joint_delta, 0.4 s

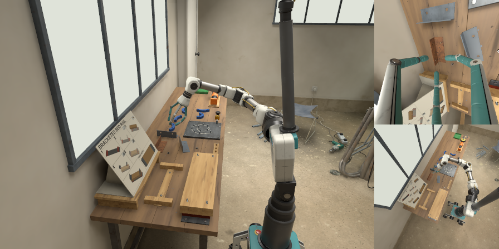R joints 106 67 -78 85 -89 78 55, 698 -363 174, 46 17 -87, -74 62 -27, 52, tips 0 -32 200, 28 16 200, -28 16 200. Torso joints 212. Base. Camera 336 1160 907, 15 -89 -43, -99 -17 0

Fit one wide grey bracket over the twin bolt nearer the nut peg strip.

R478448480285548510694501t500500500i500500500m500500500 T501 B500500500
